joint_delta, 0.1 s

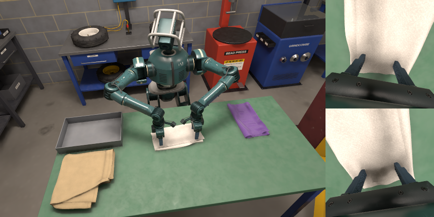R joints 103 36 -112 96 -81 75 -29, 481 -160 835, 1 1 -100, 100 -6 1, 75. L joints 104 19 -113 88 -76 72 -29, 485 61 835, 1 0 -100, -100 7 -1, 74. Torso joints 287. Base. Camera 1258 -248 1823, -72 11 -69, 19 98 -5

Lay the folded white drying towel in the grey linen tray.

R496499498499497496500500 L496499498498498497499500 B500500500
